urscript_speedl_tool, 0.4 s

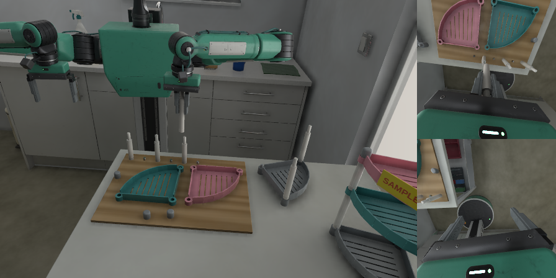R -495 397 882, 0 100 0, -100 0 -9, 110. L -68 404 850, -1 100 -1, -100 -1 9, 17. Base. Camera 631, 3 52 86, 100 -5 0

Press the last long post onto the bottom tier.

speedl(in_tool([0.000, -0.002, -0.001, 0.00, 0.00, 0.00]), a=5) # right
rq_move(0) # right
speedl(in_tool([0.003, -0.226, -0.002, 0.01, 0.00, 0.23]), a=5) # left
rq_move(255) # left
set_base([0.000, 0.000, 0.000])
